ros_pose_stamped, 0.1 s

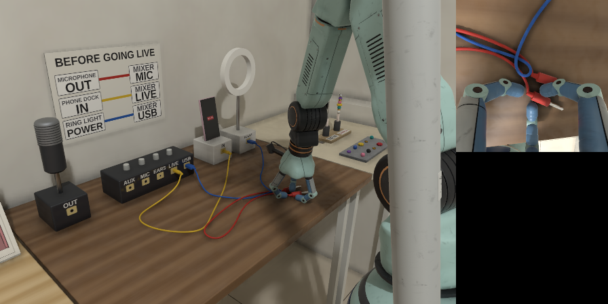R 304 -144 3, 18 -11 -98, -50 -87 1, 27, tips 0 -21 133, 19 11 133, -18 11 132. Base. Camera -166 620 493, 63 -68 -38, -73 -68 0
pose: {position: {x: 0.3040, y: -0.1443, z: 0.0034}, orientation: {x: 0.961, y: -0.257, z: 0.101, w: 0.032}}
gripper: {position: 0.0269}
thumb: {thumb_x: 0.0000, thumb_y: -0.0214, thumb_z: 0.1327}
index: {index_x: 0.0188, index_y: 0.0108, index_z: 0.1327}
middle: {middle_x: -0.0183, middle_y: 0.0108, middle_z: 0.1325}
base: {forward: 0.0000, left: 0.0000, turn_left: 0.000}

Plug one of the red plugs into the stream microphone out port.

pose: {position: {x: 0.3041, y: -0.1442, z: 0.0015}, orientation: {x: 0.959, y: -0.261, z: 0.104, w: 0.029}}
gripper: {position: 0.0155}
thumb: {thumb_x: 0.0000, thumb_y: -0.0163, thumb_z: 0.1301}
index: {index_x: 0.0118, index_y: 0.0068, index_z: 0.1286}
middle: {middle_x: -0.0118, middle_y: 0.0068, middle_z: 0.1284}
base: {forward: 0.0001, left: 0.0000, turn_left: 0.000}
